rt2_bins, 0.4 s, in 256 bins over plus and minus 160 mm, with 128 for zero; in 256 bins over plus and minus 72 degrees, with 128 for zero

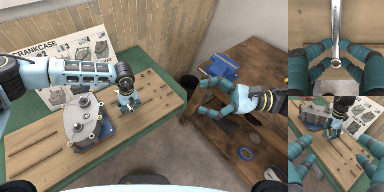R 365 -191 253, 26 93 -27, 93 -16 34, 70, tips 18 -43 129, 19 43 130, -19 43 129, -19 -43 130. L 441 68 56, 0 0 -100, 54 -84 0, 6, tips 18 11 130, 19 -11 131, -19 -14 131, -19 14 131. Base. Head 0 55. Camera 125 -2 604, 57 0 -82, 0 -100 0

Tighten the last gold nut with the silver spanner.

0 128 128 128 128 128 128 96 128 128 128 128 128 128 128 128 128 128 128 128 128 129 148 128 128 128 255 128 128 128 128 128 128 128 128 128 128 128 128 128 128 128 128 128
